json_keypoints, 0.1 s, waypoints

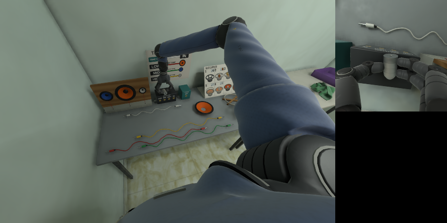R 895 -358 114, -4 1 -100, 7 100 1, 26, tips 0 -27 158, 15 22 160, -15 22 160. Base. Head -25 48. Camera 130 -40 765, 61 -28 -74, -42 -91 0
{"arm": {"points": [899.9, -359.4, 234.0, 893.1, -381.3, 114.0, 896.5, -335.0, 114.3], "thumb": [0.0, -26.7, 158.0], "index": [15.2, 22.5, 159.8], "middle": [-15.2, 21.9, 159.6]}, "base": [0.0, 0.0, 0.000], "head": [-0.431, 0.831]}

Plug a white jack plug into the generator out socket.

{"arm": {"points": [899.0, -360.3, 236.1, 894.1, -374.9, 116.0, 896.4, -342.6, 116.4], "thumb": [0.0, -20.2, 155.3], "index": [15.2, 15.8, 157.5], "middle": [-15.2, 17.3, 158.1]}, "head": [-0.429, 0.831]}
